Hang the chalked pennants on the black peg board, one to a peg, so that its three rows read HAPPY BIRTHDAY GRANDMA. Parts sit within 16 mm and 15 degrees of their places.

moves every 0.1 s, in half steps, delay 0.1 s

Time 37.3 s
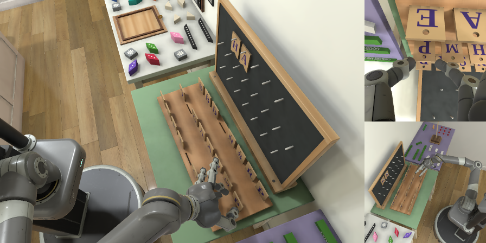C559 R520689294561575524465500594038t500469676i530623659m500530678r470624657e394651227

R518526508498500500500
R518524510t500504500i500502498m500497500e520512506
R516516510t500505500m500496500e516514504
R514508504m500496500
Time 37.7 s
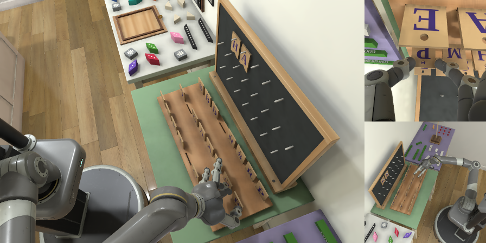C559 R524694296561576523465500594033t500471676i530622659m500528678r470624657e398653228

R510502502t500501500m500499500
Rt500501500i500501499m500498500r500497503
Ri500503497m500499500r500500501
R498500500t500502500i500501499m500498500r500497502
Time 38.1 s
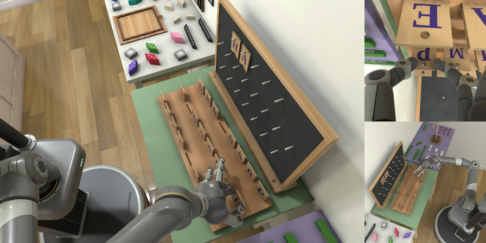C559 R525694296561576523465500594030t500473676i530621660m500526678r470624658e399653229

R498500500i500501499
Ri500501499
R498500500i500501499r500502498
R498500500i500501499
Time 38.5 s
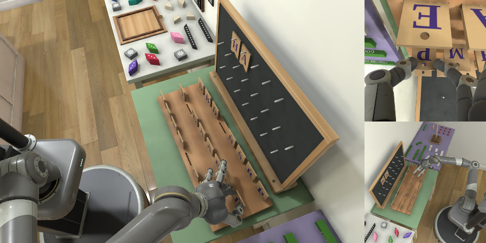C559 R525694296561576523465500594030t500473676i530619662m500526678r470617664e399653229

Rr500504497
R498498500
R496492498
R494484498
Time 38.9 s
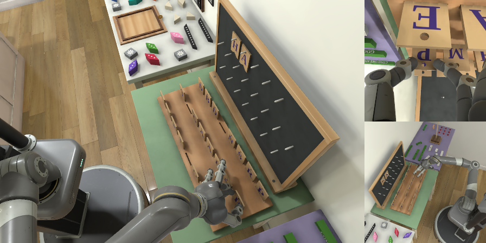C559 R524693296561576523465500594029t500473676i530617663m500526678r470619662e398653228

R498472500
R504458502502500498500
R512438506502500496500e508482508
R516422510502500494500e512476512
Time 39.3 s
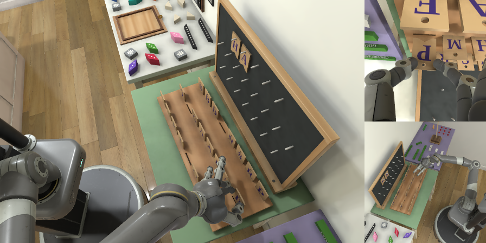C559 R525684296563574524465500594029t500473676i530617663m500526678r470620661e398649229

R516416528502502492500e514468516
R510416546502502492500e518464520
R504430570502502492500e524464524
R498444586504502492500e526466526
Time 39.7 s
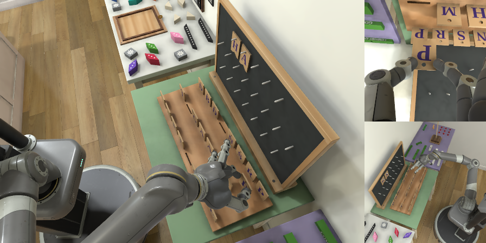C559 R527667306567570524466500594029t500473676i530617663m500526678r470620661e403641234

R496450596504500490500e528466530
R496450594502500490500e530468532
R494452594502502492500e532468536
R494452594502502492500e532466540
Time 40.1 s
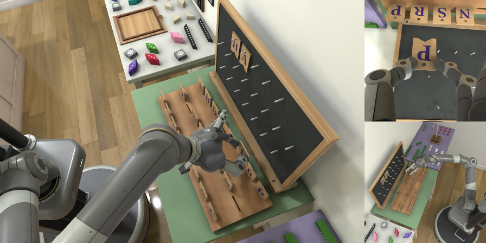C559 R526656327571566525467500594029t500473676i530617663m500526678r470620661e409634241

R496450592504500492500e532464544
R496450592504500492500e532464546
R496450594502500492500e532464552
R494450594502500490500e530464556
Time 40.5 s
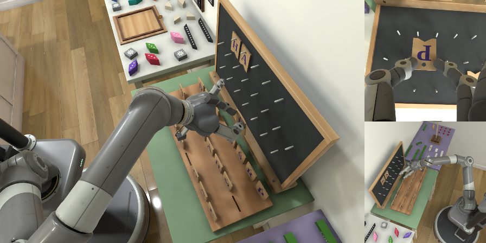C559 R525646345575561525468500595029t500473676i530617663m500526678r470620661e415628249

R494450594504502492500e528464558
R498452590504502492500e528464560
R508458582502500492500e528472560
R518464566502500494500e526480556
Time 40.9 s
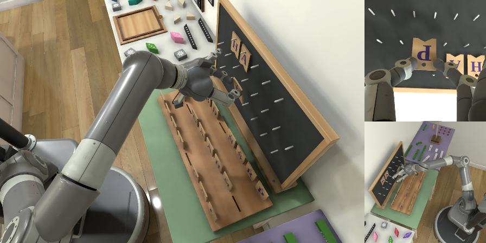C559 R525634367579556526469500595029t500473676i530617663m500526678r470620661e423618266

R526476542e522492542
R530488518e518500526
R520494504e510504510
hold
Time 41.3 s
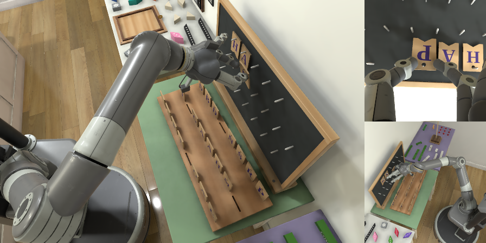C559 R531630373579555526469500595029t500473676i530617663m500526678r470620661e426616273

hold
hold
R510500502
R518500506
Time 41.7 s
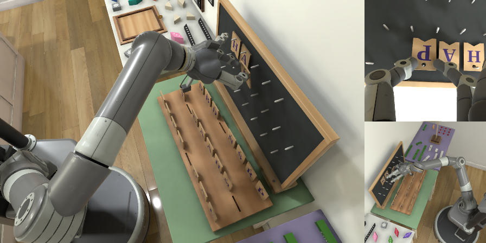C559 R531630373580555526469500595029t500473676i530617663m500526678r470620661e427617273

R520500506
R520498506500500498500
R520498506
R520500506i500504496
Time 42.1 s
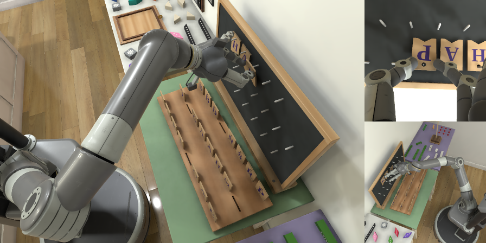C559 R536630375580554526469500595029t500473676i530617663m500526678r470620661e429617276

R512500504t500499499i500505496m500500499r500501499
Rt500497500m500502500r500503497
Rt500495500i500509492m500504500r500504496
Ri500505495
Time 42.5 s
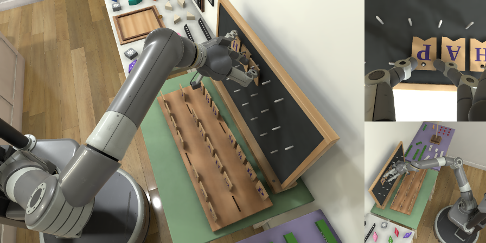C559 R538630375580554526469500595033t500471676i530622660m500527678r470620662e430617277

hold
R500500500i500503497
R506500502
R510500502
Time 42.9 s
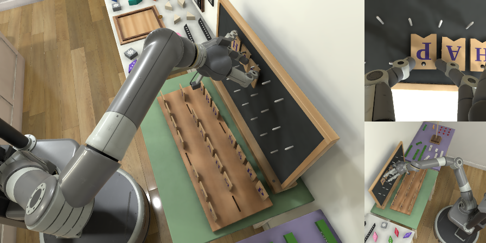C559 R538630375580554526469500595038t500469676i530622660m500530678r470620661e430618278

R508500502
hold
R488500496e498504492
R472502490
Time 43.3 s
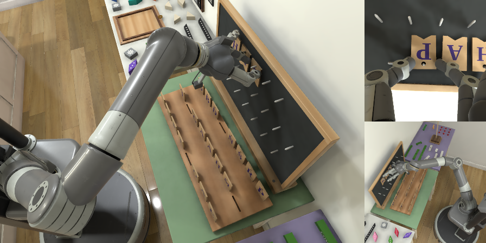C559 R539630376580554526469500595038t500468676i530622659m500530678r470620661e430618278

R456506476500500502500
R450512462
R470532440498500506500e474514444
R496550424496498510500e482530442
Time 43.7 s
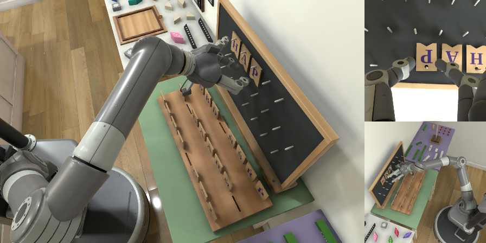C559 R530632369580555526469500595038t500468676i530622659m500530678r470620661e426617271

R512560416496498510500e486538444
R512558414496498510500
R512558416498498510500
R514558416498500510500e482536454
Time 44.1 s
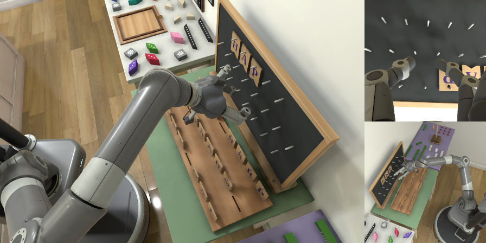C559 R532647349574562526467500594038t500468676i530622659m500530678r470620661e420626256

R512558416496500510500e484538458
R512558416496498510500
R512558416496498508500
R512556416496500508500e482534468
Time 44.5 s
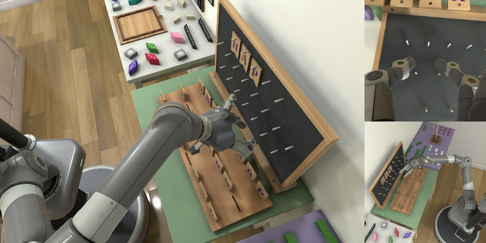C559 R535660330570567525466501594038t500468676i530622659m500530678r470620661e416634246

R512556418498500510500
R514558418498500510500
R512558416496498510500
R510556422496498508500e488532478
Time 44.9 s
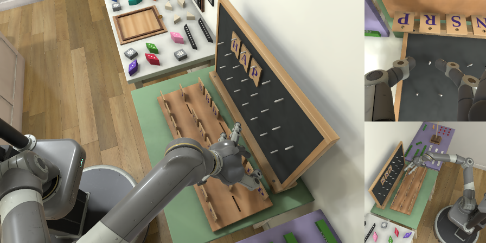C559 R537671314565572524465500594038t500468676i530622659m500530678r470620661e413640242

R512560434498500506500e494536482
R512560456498500506500e500532490
R510550478
R506536496
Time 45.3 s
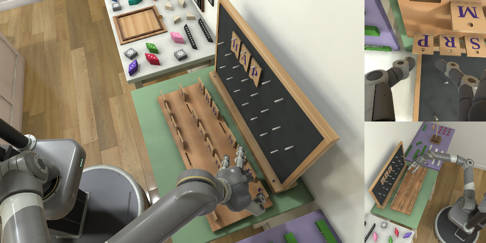C559 R540684301561575523464500593038t500468676i530622659m500530678r470620661e412647238

R502518502
hold
hold
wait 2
R506512502
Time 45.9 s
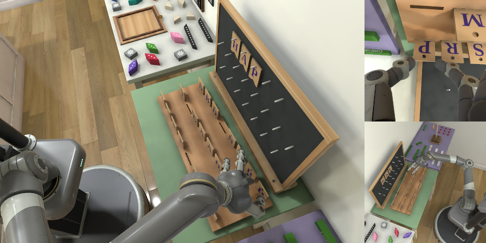C559 R540688301561575523465500593038t500468676i530622659m500530678r470620661e412649238

R514522506
R518528508
R518526510t500504500i500502498m500496500
R518518508t500505500m500495500
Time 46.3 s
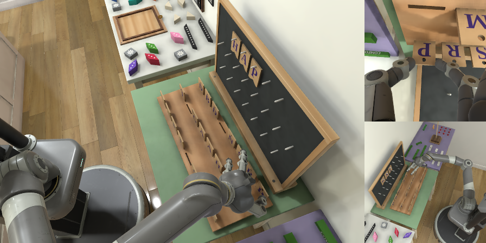C559 R543692303561576523464500593038t500468676i530622659m500530678r470620661e415651239

R516508506t500505500m500495500
R508502504t500502499i500502498m500497499r500504496
R502500500t500502499i500501499m500497499r500503498
Ri500500499r500502498
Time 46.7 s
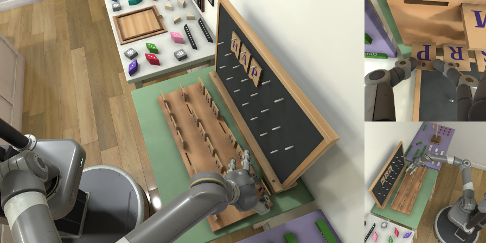C559 R546694304561575523464500593030t500472676i530621660m500525678r470620661e417652240

Rt500502500i500500499r500501499
Ri500501499
R498500498r500497503
Re500508498
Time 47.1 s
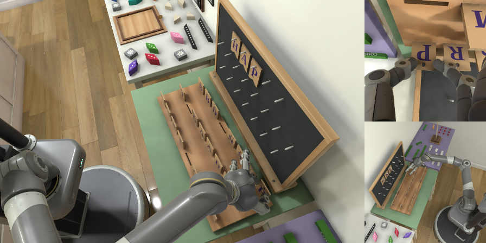C559 R546694304561575523464500593030t500472676i530617664m500525678r470621660e417652240

hold
R498500500r500501499
R498498500
R496492500
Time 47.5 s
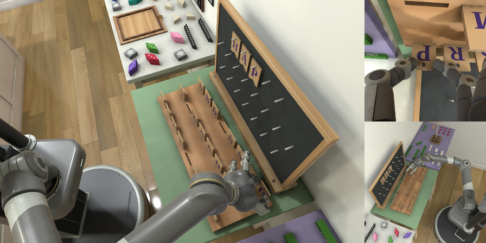C559 R545694303561575523465500594029t500473676i530617664m500525678r470619662e417653240

R496486498r500499500
R498474500
R502462502502500498500r500498502
R506444504502500496500e502482506
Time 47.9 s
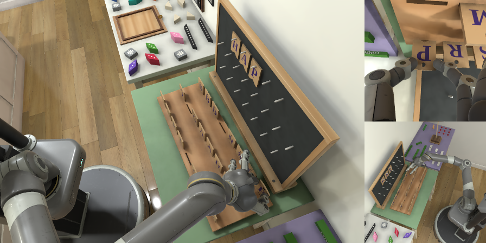C559 R545690303562575523465500593029t500473676i530617664m500525678r470618662e416650240

R510428504502502494500e502476508
R508416518502502492500r500501499e502468512
R500412532502502490500e502464514
R488422550504502490500e500468512
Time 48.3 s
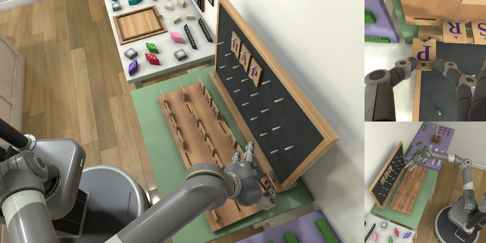C559 R546673306566571524466500594029t500473676i530617664m500525678r470618663e417643243

R478434568504502490500e502468514
R474440578502500490500e500466516
R472438580502500490500e502464518
R472440576504502492500e504466520
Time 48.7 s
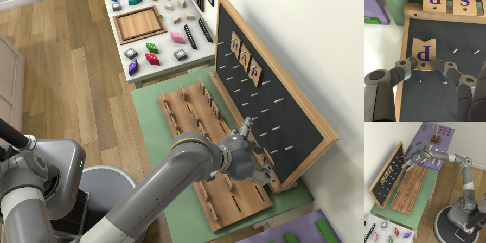C559 R542658321571566525466501594029t500473676i530617664m500525678r470616664e417636246

R472442576504502492500e504466522
R472442576504500490500e506466526
R472440576504500490500e506464528
R472440576502500492500e508464532
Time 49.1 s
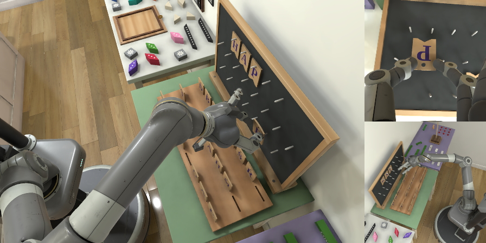C559 R536647336575561525468500595029t500473676i530617664m500525678r470616664e417630250

R476442576502500492500e510464538
R490448568502500492500e514468540
R506458556502500494500e518476540
R520474536e520488534
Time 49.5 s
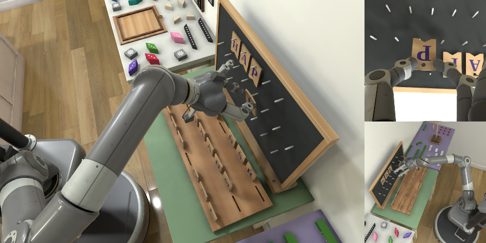C559 R532633354579555526468501595029t500473676i530617664m500525678r470616664e421621261

R526488518502500498500e518498524
R518494504e512502510
Re504502502
hold
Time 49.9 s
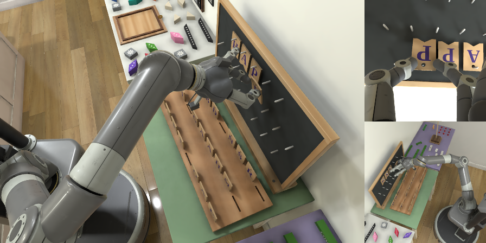C559 R536630357580554526468500595029t500473676i530617664m500525678r470616664e423620264

hold
R510500502
R518500504
R520502506
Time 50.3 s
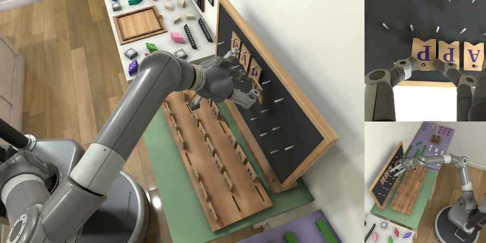C559 R537630357580554527468500595029t500473676i530617664m500525678r470616664e424621264

R518500508
R520498506
R520500506i500505496m500498500r500505496
R512500504t500500499m500499500
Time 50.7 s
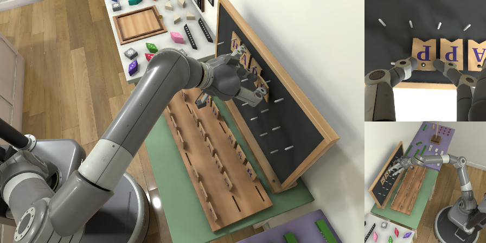C559 R541630359580554527468500595029t500473676i530617664m500525678r470616664e426621267

Rt500497500i500505496m500502500r500505496
Rt500496500i500505496m500504500r500505495
R500500500t500496500r500504496
Rm500503500r500504496
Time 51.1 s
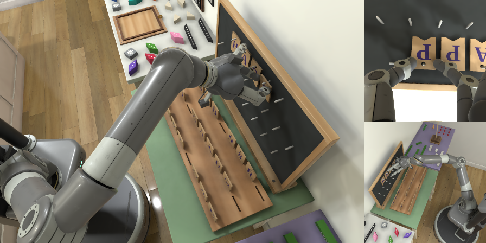C559 R543630359580554527468500595033t500471676i530622660m500527678r470621660e427621268

hold
R506500502
R510500504
R510500504
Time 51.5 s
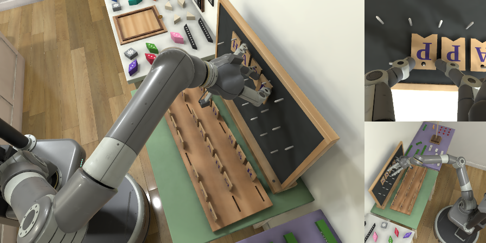C559 R544630360580554527468500595038t500468676i530624657m500530678r470621660e428621269

Rr500505496e506504504
R488500494
R470500492
R450502490r500501499e476492472
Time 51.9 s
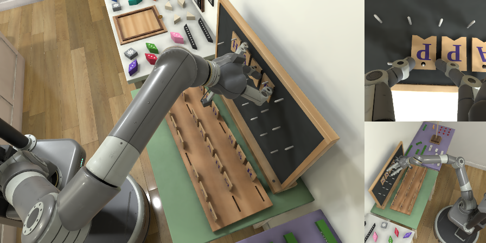C559 R544630360580554527468500595038t500468676i530624657m500530678r470624658e428622269

R438514496498500504500e474494470
R440538520498500508500e486494488
R448558546496500510500e502494508
R454568560496498510500
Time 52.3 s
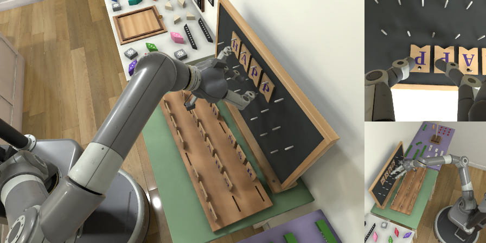C559 R530636361578557526468500595038t500468676i530624657m500530678r470625656e423620264

R456568560496498512500
R456566560496498512500
R456566562496498512500e522502532
R456568560496498510500e526506534
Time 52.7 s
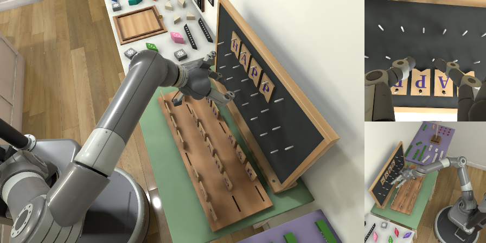C559 R520651375573564525467501594038t500468676i530624657m500530678r470625656e427619271

R456568560496498510500e526506536
R456566562496498512500
R456566562496498512500
R456566560498498510500
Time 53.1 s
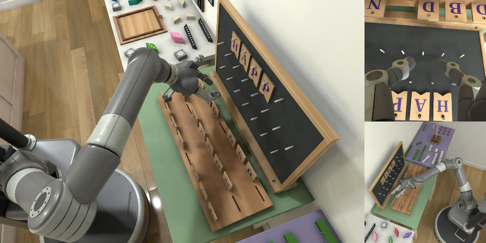C559 R512664387568569524466501594038t500468676i530624657m500530678r470625656e431620277

R458566556498498510500e528516542
R468566546498498510500e530522538
R482564534498498506500e526524530
R494552518
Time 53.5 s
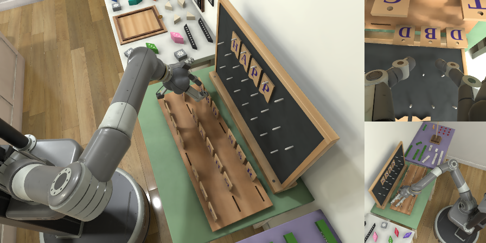C559 R502681400562575523465500594038t500468676i530624657m500530678r470625656e438623288

R500536506500498502500
R502518500
hold
hold
